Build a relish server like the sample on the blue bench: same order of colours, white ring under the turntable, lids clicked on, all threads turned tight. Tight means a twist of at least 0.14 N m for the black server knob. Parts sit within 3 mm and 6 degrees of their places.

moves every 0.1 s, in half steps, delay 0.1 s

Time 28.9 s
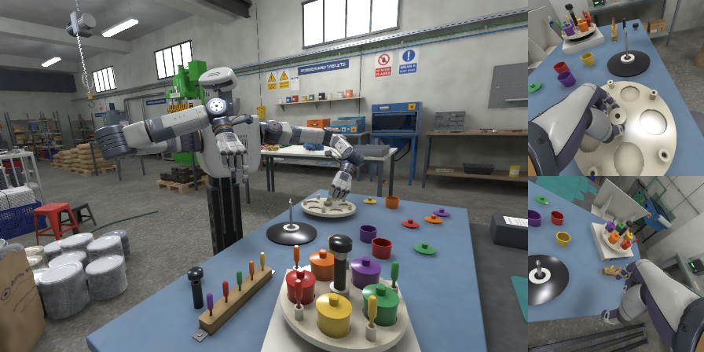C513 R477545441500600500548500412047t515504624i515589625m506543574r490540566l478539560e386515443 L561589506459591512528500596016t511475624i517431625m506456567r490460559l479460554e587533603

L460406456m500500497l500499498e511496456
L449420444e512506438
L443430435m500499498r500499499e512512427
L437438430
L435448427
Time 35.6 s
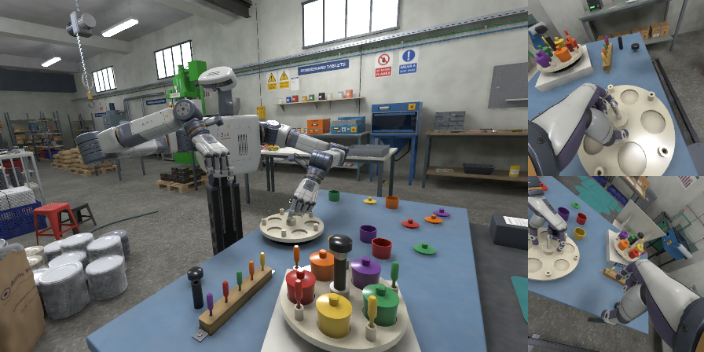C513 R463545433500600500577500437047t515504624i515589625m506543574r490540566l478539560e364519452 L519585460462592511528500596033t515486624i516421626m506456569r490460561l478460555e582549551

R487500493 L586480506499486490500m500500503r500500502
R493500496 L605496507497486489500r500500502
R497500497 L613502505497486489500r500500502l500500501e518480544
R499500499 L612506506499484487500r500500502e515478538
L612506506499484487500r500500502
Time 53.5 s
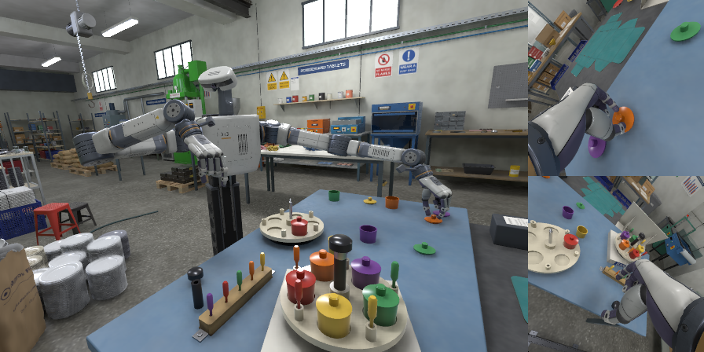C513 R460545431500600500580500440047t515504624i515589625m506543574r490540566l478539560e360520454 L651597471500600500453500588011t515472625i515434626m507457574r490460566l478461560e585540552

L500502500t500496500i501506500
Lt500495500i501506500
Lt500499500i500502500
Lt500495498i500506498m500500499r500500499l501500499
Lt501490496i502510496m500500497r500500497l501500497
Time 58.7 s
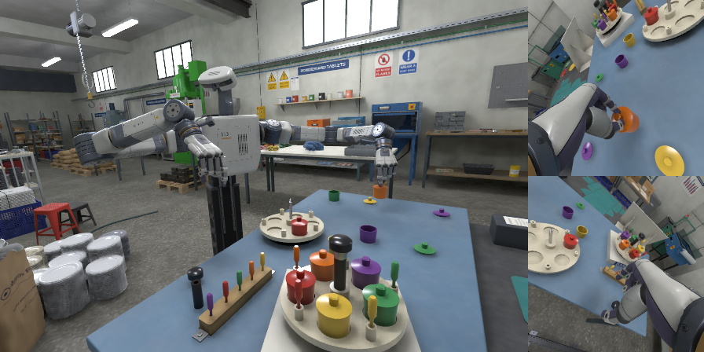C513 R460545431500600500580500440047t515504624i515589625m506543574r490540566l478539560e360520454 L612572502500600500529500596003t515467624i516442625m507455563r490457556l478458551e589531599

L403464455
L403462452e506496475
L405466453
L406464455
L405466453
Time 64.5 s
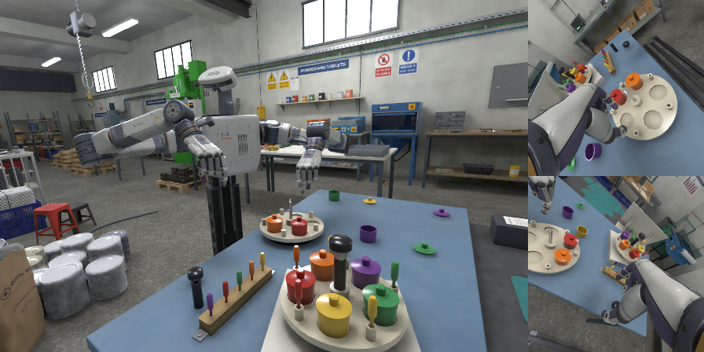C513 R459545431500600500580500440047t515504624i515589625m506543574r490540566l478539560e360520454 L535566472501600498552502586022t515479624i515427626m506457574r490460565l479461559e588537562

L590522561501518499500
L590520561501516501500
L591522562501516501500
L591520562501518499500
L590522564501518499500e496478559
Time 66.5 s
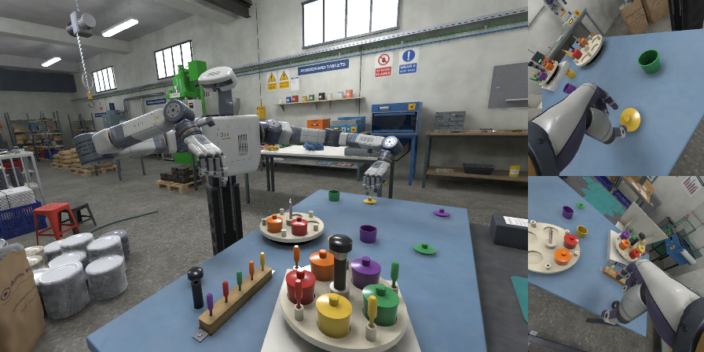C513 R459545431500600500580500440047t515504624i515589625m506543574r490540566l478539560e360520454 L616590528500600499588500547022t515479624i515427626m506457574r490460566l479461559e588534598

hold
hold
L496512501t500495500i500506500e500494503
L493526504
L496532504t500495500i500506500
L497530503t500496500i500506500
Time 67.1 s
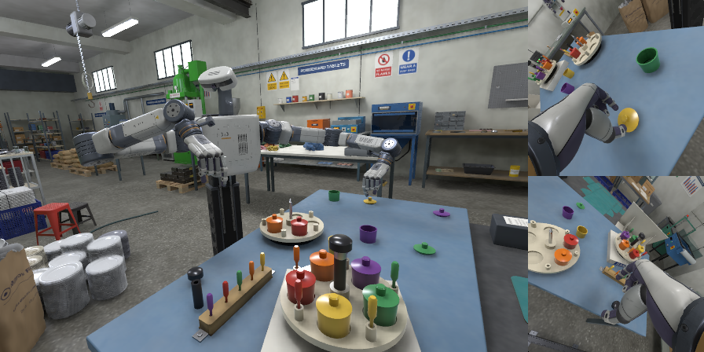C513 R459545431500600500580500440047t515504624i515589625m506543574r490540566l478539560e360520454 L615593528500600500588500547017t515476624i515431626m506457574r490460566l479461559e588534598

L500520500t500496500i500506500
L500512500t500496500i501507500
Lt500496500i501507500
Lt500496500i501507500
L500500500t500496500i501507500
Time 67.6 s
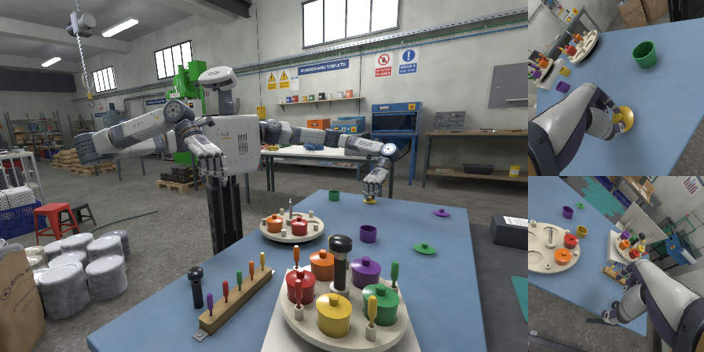C513 R459545431500600500580500440047t515504624i515589625m506543574r490540566l478539560e360520454 L615598529500600500588500547007t515470624i516440626m506457574r490460566l479461559e588535598

Lt500498500i500504499
Lt501493498i501508497m500500499r500500499l500500499
Lt501488496i502512495m500500497r500500497l501500497
Lt501486496i502513495
L500496500t501485496i502514495m500500497r500500497
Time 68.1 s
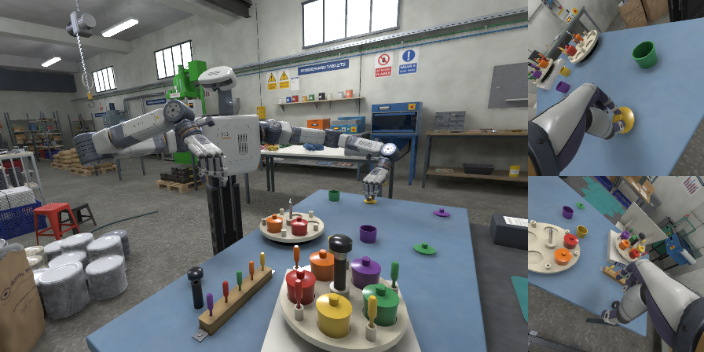C513 R459545431500600500580500440047t515504624i515589625m506543574r490540566l478539560e360520454 L615598529500600500588500547004t515469625i516443626m506457573r490460564l479461558e588535598

L497478497m500500497r500500497l501500498
L493458490501496499500m500500497l500500498
L479448467500492500500t501487496m500500497r500500497l500500498
L463448441500490500500m500500497r500500497l500500498
L449462419501488501500
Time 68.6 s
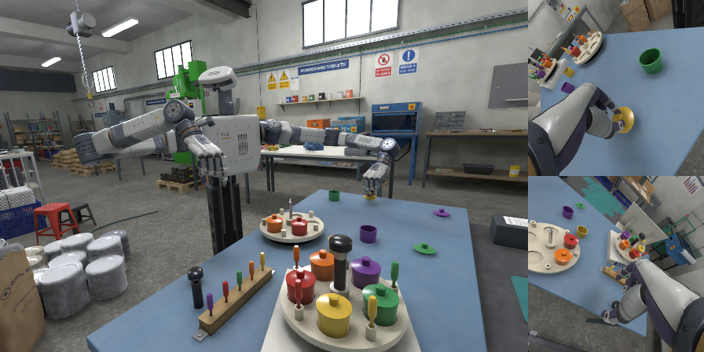C513 R460545431500600499580500440047t515504624i515589625m506543574r490540566l478539560e360520454 L613590526501600500587500550003t515468624i516443626m506457568r490460560l479461555e588533599

L442478409500486500500t501486496m500500497r500499498l500499498
L438490404500486500500
L439490406499486501500e506510449
L439490406499486501500m500499498r499499499l500499499
L439490403499486499500
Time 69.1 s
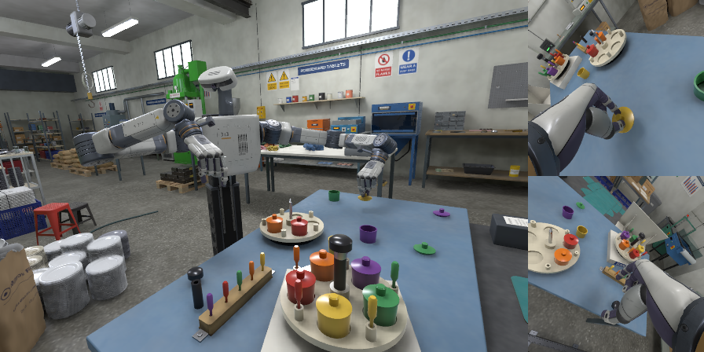C513 R460545431500600500580500440047t515504624i515589625m506543574r490540566l478539560e361520454 L596584500500600501579500561003t515468624i516443626m506456564r491459557l479460552e590537585

L438492404499486499500
L438492404499486501500r500499499l500499499
L439492406499488501500
L441492404499488499500
L441492404499486499500e488498425
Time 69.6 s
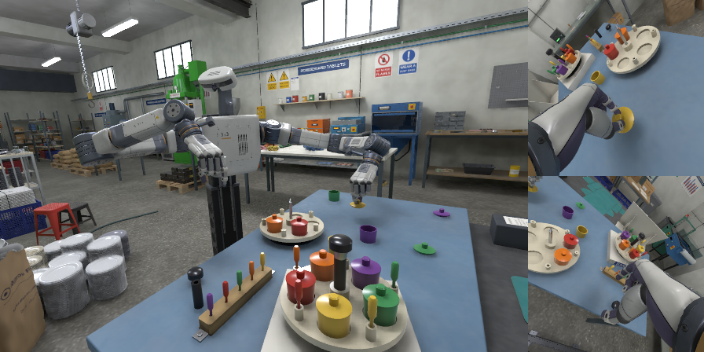C513 R460545431500600499580500440047t515504624i515589625m506543574r490540566l478539560e361520454 L582582477500600500572500569004t515468624i516443626m506455563r490458556l478458551e589540571

L439492406500486500500e483500422
L439490406499486499500e479500420
L438492404497486500500e473500418
L439492406499486499500
L438492404500486500500
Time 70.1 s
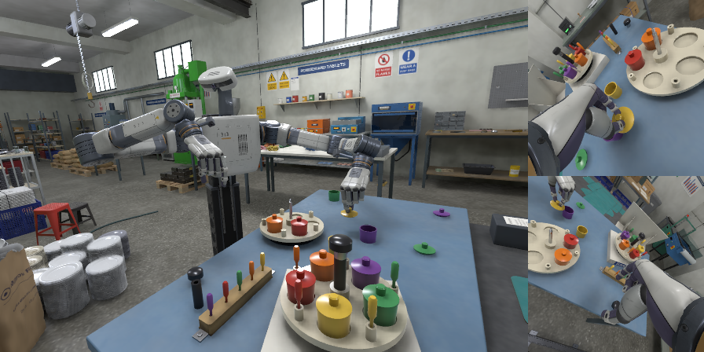C513 R460545431500600499580500440047t515504624i515589625m506543574r490540566l478539560e360520454 L564580449500600500562500578004t515468624i516443626m506455563r490458556l478458551e582540545

L439494406499486499500
L443500413499488499500
L459512434497492500500
L475522460497494500500
L490522481
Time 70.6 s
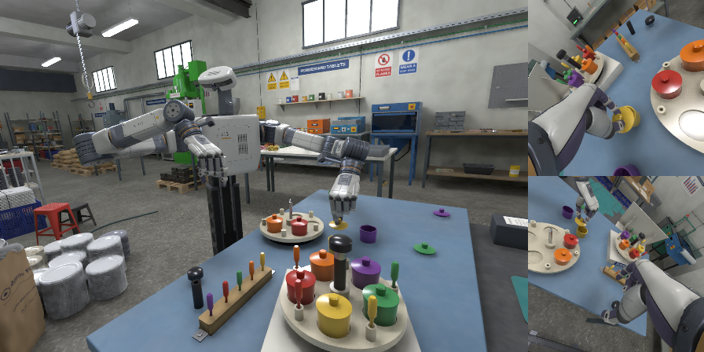C513 R459545431500600500580500440047t515504624i515589625m506543574r490540566l478539560e360520454 L551580429500600500554500584004t515468624i516443626m506455563r490458556l478458551e572540528

L499514496
L500508500
hold
hold
hold
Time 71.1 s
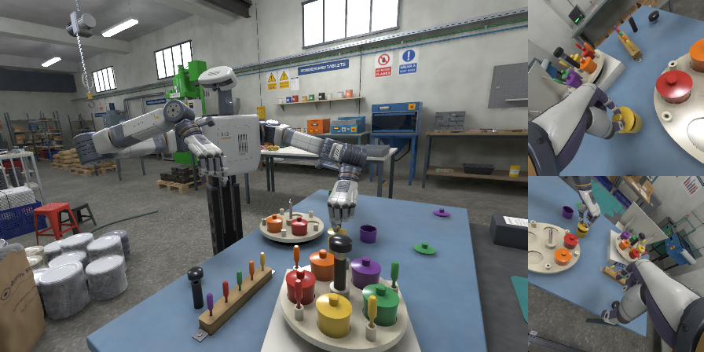C513 R459545431500600500580500440047t515504624i515589625m506543574r490540566l478539560e360520454 L549583426500600499553500585004t515468624i516443626m506455563r490458556l478458551e570541527

hold
L501508499501500501500
L501516496
L501520496
L501520499
L500522500
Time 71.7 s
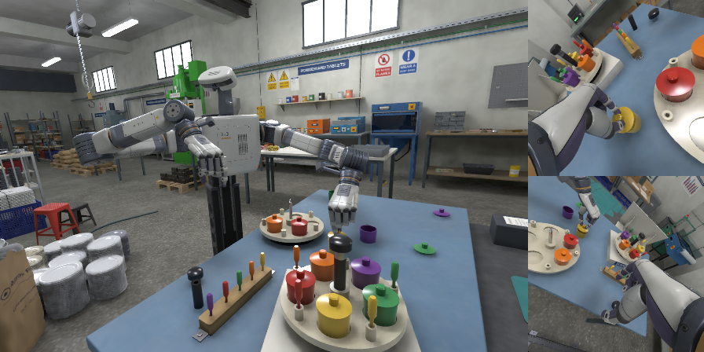C513 R459545431500600500580500440047t515504624i515589625m506543574r490540566l478539560e360520454 L550586426500600500553500585004t515468624i516443626m506455563r490458556l478458551e570543526

L500520500
L500518500
L500520500
L500522500
hold
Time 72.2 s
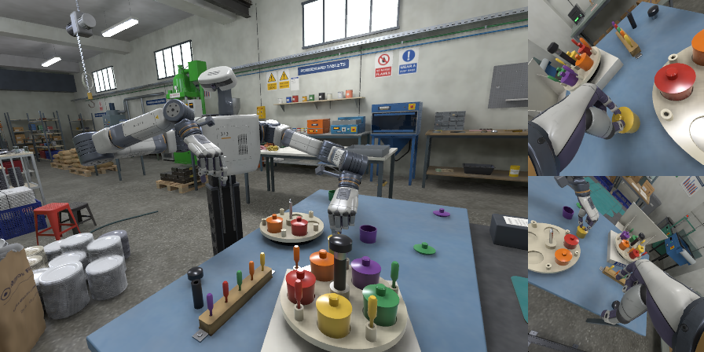C513 R459545432500600499580499440047t515504624i515589625m506543574r490540566l478539560e360520454 L549589426500600499553501585004t515468624i516444626m506455563r490458556l478458551e569544526

L501524501
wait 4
L501494499
L501480501
L496448510
L488422528
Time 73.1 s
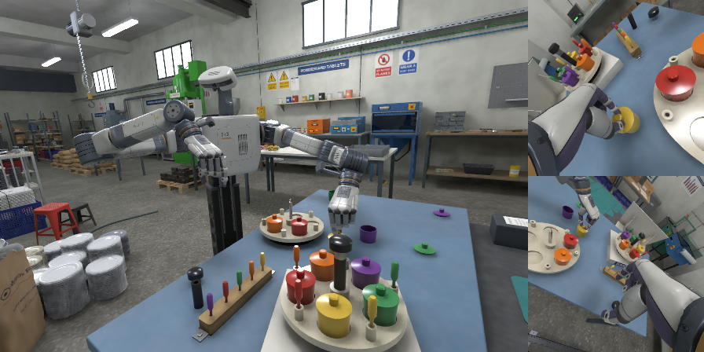C513 R460545431500600500580500440047t515504624i515589625m506543574r490540566l478539560e360520454 L550586426500600500553500585004t515468624i516443626m506455563r490458556l478458551e569543526

L479418553
L471438576e544480557
L466464591500500500500e547490571
L463482594e541498574
L463502591e533504568
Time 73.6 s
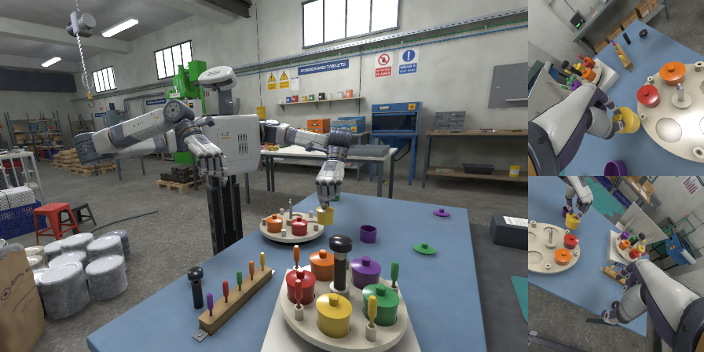C513 R460545431500600500580500440047t515504624i515589625m506543574r490540566l478539560e360520454 L542570446500600499553501585004t515468624i516443626m506455563r490458556l478458551e581538542

L466518583
L478530558
L488532528
L496526510
L499518501
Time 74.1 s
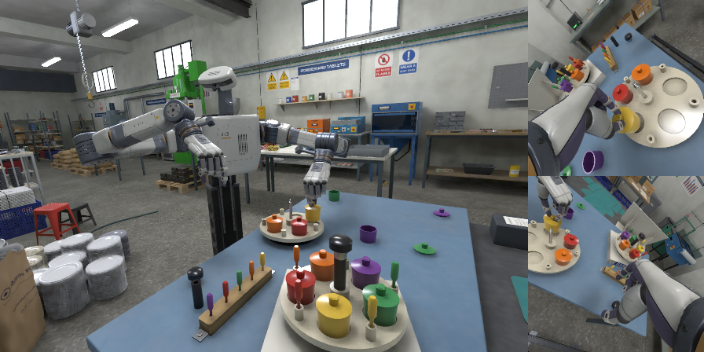C513 R460545431500600500580500440047t515504624i515589625m506543574r490540566l478539560e360520454 L537576458500600499553501585004t515468624i516443626m506455563r490458556l478458551e585541551

hold
L500502500
hold
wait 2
L499502501497500500500
L496504501496500499500
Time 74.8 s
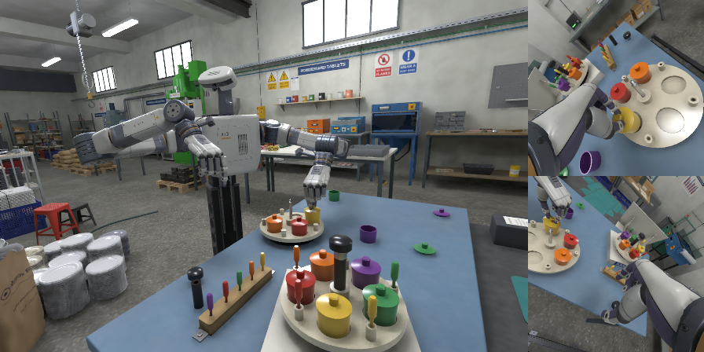C513 R460545431500600500580500440047t515504624i515589625m506543574r490540566l478539560e360520454 L537577458500600499553501585004t515468624i516443626m506455563r490458556l478458551e584542552

L496508501496500499500
L497510500
L500510500
L500510500
L500510500
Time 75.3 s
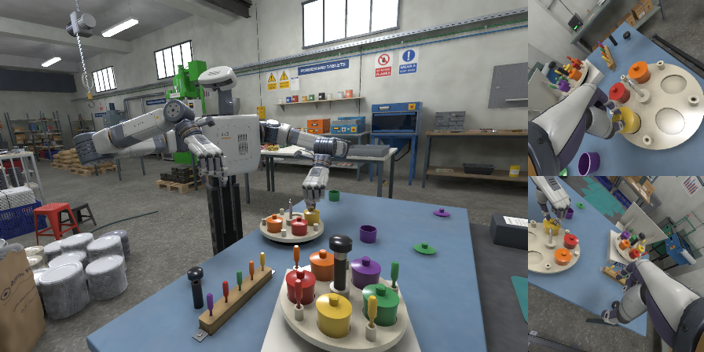C513 R460545431500600500580500440047t515504624i515589625m506543574r490540566l478539560e360520454 L536579459500600497553502585004t515468624i516443626m506455563r490458556l478458551e584543553

L500510500
hold
L500504500
L500502500
hold
hold
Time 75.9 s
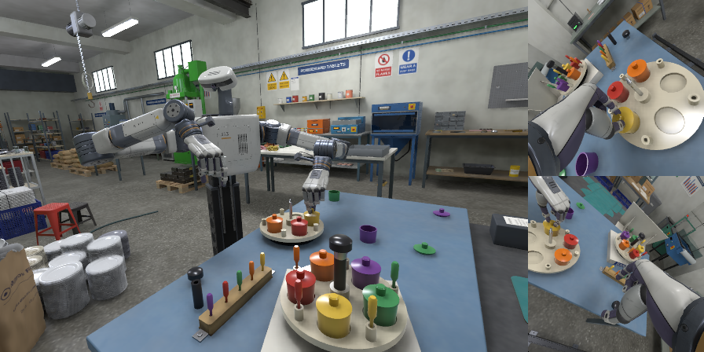C513 R459545431500600500580500440047t515504624i515589625m506543574r490540566l478539560e360520454 L536581459501600497553502585005t515469624i516442626m506455563r490458556l478458551e584544553

Lt501493498i501507497
L500500500t500499500i500501500
Lt500502500i500498500
Lt500504500i499496500
Lt500510499i499488499m500500502r500501502l500501501
L500496500t500513500i499483499m500501505r500503503l501503503
L500474500500498500500t501507500i500488500m500501504r500501506l500501504
L506454500500494500500i500495500m500501507r500501504l500501503
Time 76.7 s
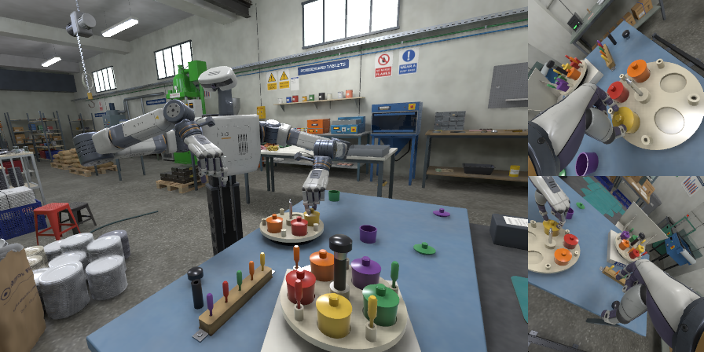C513 R460545431500600500580500440047t515504624i515589625m506543574r490540566l478539560e360520454 L536580459500600497553502585022t514480624i515428625m506456566r490460558l478460553e584544553

L527452505500488500500m500500506r500500503l501501506
L554466512500480500500t500499500i500501500m500500506r500500502
L579484518500472500500r500500502
L599500521500466500500r500500502e516486554
L606510520500464500500r500500502e515488558
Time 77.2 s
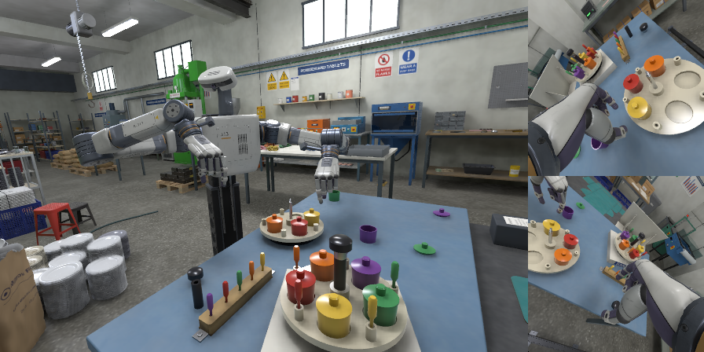C513 R459545431500600500580500440047t515504624i515589625m506543574r490540566l478539560e360520454 L549572461501600497537502593023t515480624i515427625m506457574r490460563l479461559e587539558

L606512520500464500500r500500502e511490551
L607512521501464501500r500500502e508494548
L606510523500466500500e506492544
L606512523500464500500
L604512521501464499500
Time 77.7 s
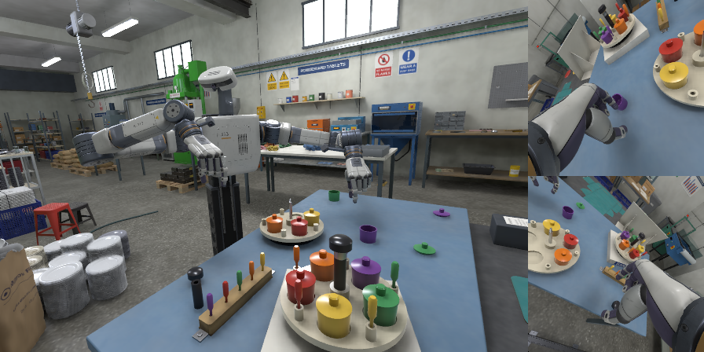C513 R459545431500600500580500440047t515504624i515589625m506543574r490540566l478539560e360520454 L577575467501600498506502600023t515480624i515427625m506457574r490460566l479461559e590537572

L606512520501464499500
L606510520500466500500
L607512521500466500500
L606512523500464500500
L606512523500464500500
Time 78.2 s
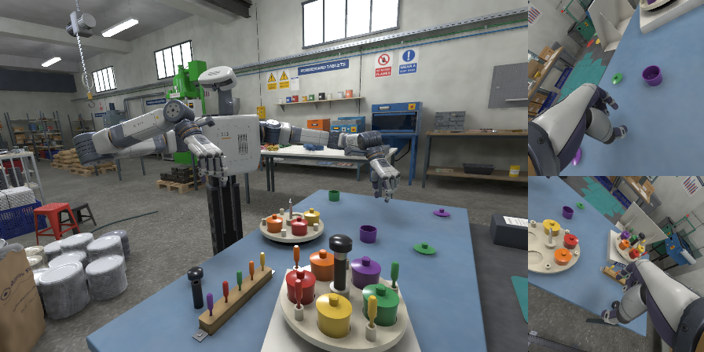C513 R459545431500600500580500440047t515504624i515589625m506543574r490540566l478539560e360520454 L605578473501600499474501596023t515480624i515427625m506457574r490460566l479461559e590536578

L606510520500464500500e501492496
L606510520500464500500
L606510520501464499500
L604512521501466499500
L607510521500464500500
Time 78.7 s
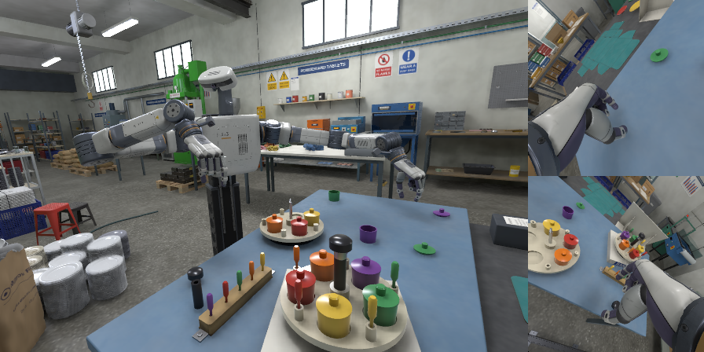C513 R459545431500600499580500440047t515504624i515589625m506543574r490540566l478539560e360520454 L633581478500600500444500583023t515480624i515427625m506457574r490460566l479461559e590535577

L606510520500464500500
L606512520499464499500
L603516520500466497500
L596520518501468499500
L568526512501476499500
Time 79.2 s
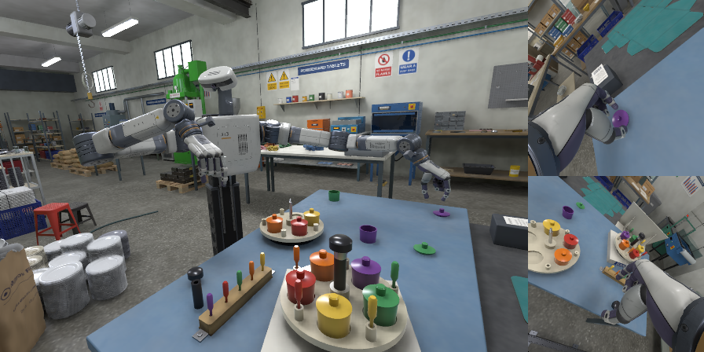C513 R460545431500600499580500440047t515504624i515589625m506543574r490540566l478539560e360520454 L661584484500600500421500561023t515480624i515427625m506457574r490460566l479461559e589536565

L538528505500484497500
L517522500
L506512500
L500506500500500500500
hold
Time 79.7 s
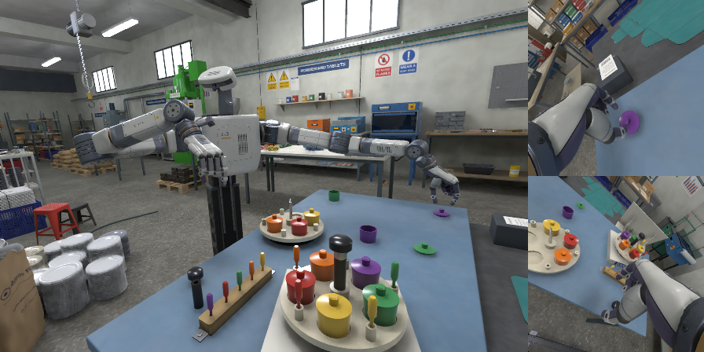C513 R459545431500600499580500440047t515504624i515589625m506543574r490540566l478539560e360520454 L668590486501600500415501553023t515480624i515427625m506457574r490460566l479461559e586537554

hold
hold
hold
L500514500t500495500i500505500
L499526501
L497532500t500495500i500505500
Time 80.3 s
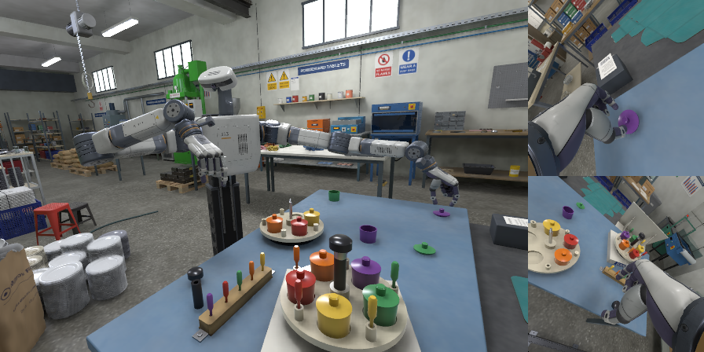C513 R459545431500600500580500440047t515504624i515589625m506543574r490540566l478539560e360520454 L668592486500600500415500553019t515477624i515429626m506457574r490460566l479461559e586537553

L497530500t500496500i500505500
L499522499t500496500i500505500
L500514500t500496500i500506500
Lt499496500i500506500
Lt500496500i501506500
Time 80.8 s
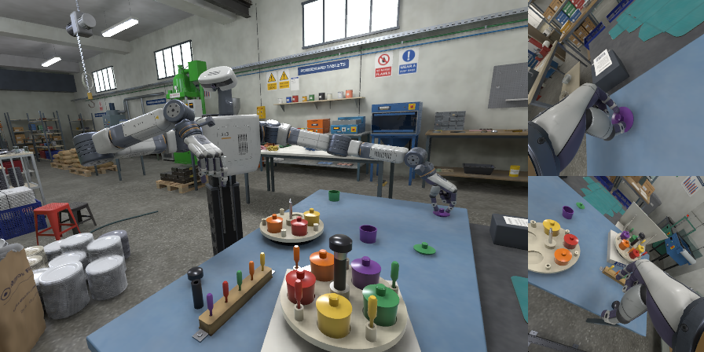C513 R459545431500600500580500440047t515504624i515589625m506543574r490540566l478539560e360520454 L668598486500600500415500553009t515471624i515437626m507457574r490460566l479461559e585540552

Lt500496500i501506500
Lt500495500i501506500
Lt500497499i500504499
Lt501493498i501508497m500500498r500499498l500499499
Lt501488496i502512495m500500497r500500497l500500497
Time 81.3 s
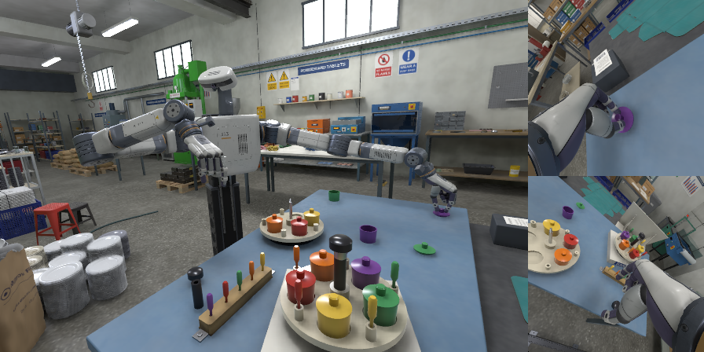C513 R459545431500600500580500440047t515504624i515589625m506543574r490540566l478539560e360520454 L668597486500600500415500553004t515469625i516441626m506457574r490460566l479461559e585540552

L500496500t501487496i502512495m500500497l501500497
L496478499501502501500t501486496i502513496m500500497r500500497l501500497
L489458494500506500500m500500497r500500497
L465446481500510500500t501490497i501509497m500500497r500500497l500500498e515478544
L437446469500512500500t501494499i501506498m500500497r500500497l500500498e516482554
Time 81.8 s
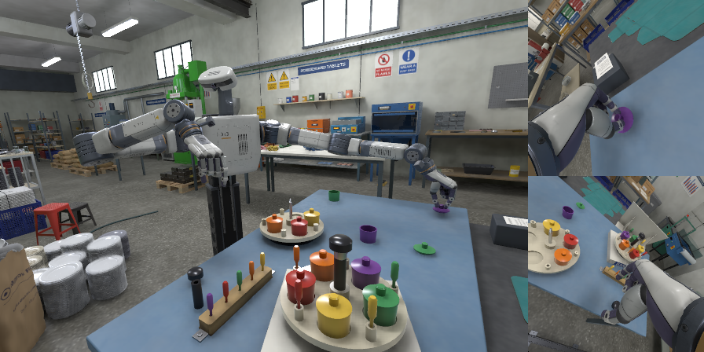C513 R460545431500600500580500440047t515504624i515589625m506543574r490540566l478539560e360520454 L666592485500600500416500555003t515467624i516442626m507456569r490460561l479461555e586539554

L413462459500516500500t501493498i501507497m500500497e513492545
L399478453500518500500t501492498i501509497m500500497r500499498l500499498
L396488450500516503500t502490497i502510497m500500497
L396490448500516503500t502488497i502511497r499499498
L398490449500516500500t502487496i502512496m500499498l500499499
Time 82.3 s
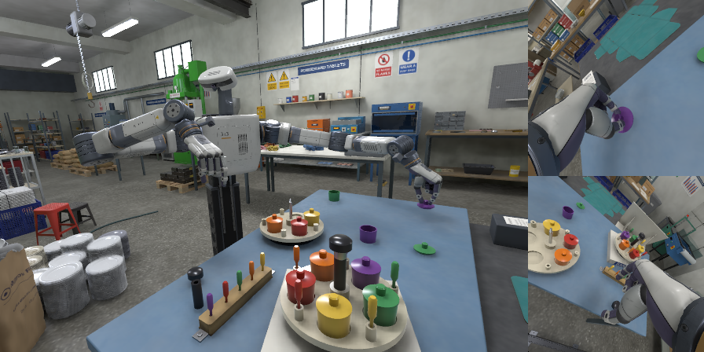C513 R460545431500600500580500440047t515504624i515589625m506543574r490540566l478539560e360520454 L642584473500600500425500566003t515468624i516442626m507456565r490459558l479460553e589537565

L396490450500518500500t502486496i502513495m500499498r500499498
L396490450501518501500i502514495l500499499e497498486
L398490449500518503500i502513495r500499499l500499499
L398490449499516501500r499498499
L398490449500516500500t502488496i502511496
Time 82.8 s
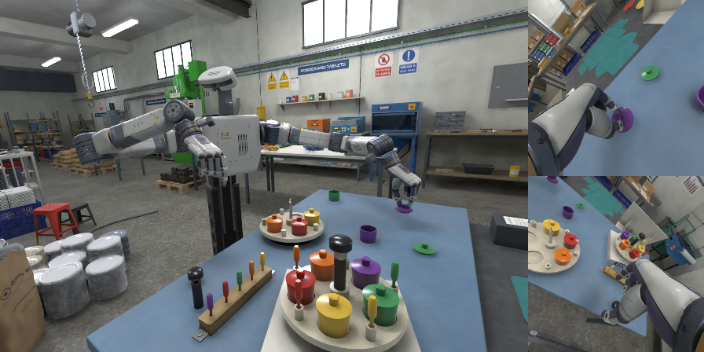C513 R459545431500600500580500440047t515504624i515589625m506543574r490540566l478539560e360520454 L615582460500600500436500577003t515467624i516443626m507455563r490458556l478458551e588537562

L396490450500518500500t501492498i501507498
L398490449500518500500t501494498i501506498m500500501r500500501l501501501e488498456
L398494449501516501500m500500502r500501502
L403498452501516501500m500501502l501501502
L426512464499512501500m500501502
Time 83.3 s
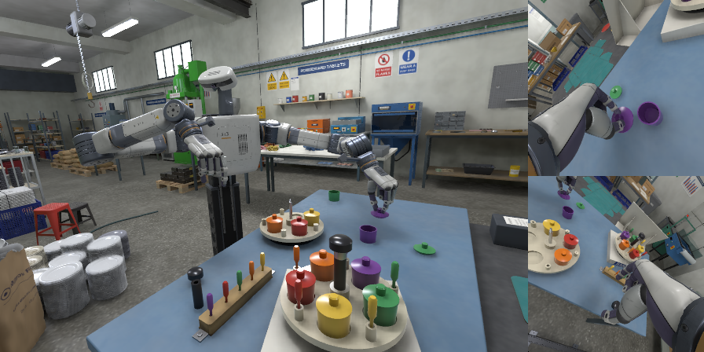C513 R459545431500600500580500440047t515504624i515589625m506543574r490540566l478539560e360520454 L585579446500600500450500587004t515468624i516442626m507455564r490458558l479459552e584539549

L455522480499508501500
L480522491
L494514497
L500508500
hold
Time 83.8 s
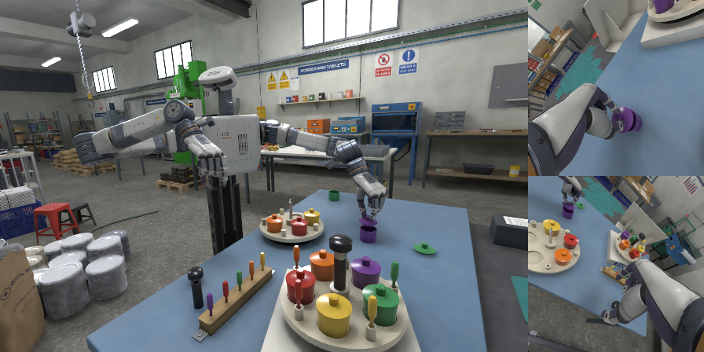C513 R460545431500600500580500440047t515504624i515589625m506543574r490540566l478539560e360520454 L579584443500600500453500588004t515468624i516442626m507456565r490458558l479459553e582541546

hold
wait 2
L500506497501500499500
L500514494
L500522494
L501524499
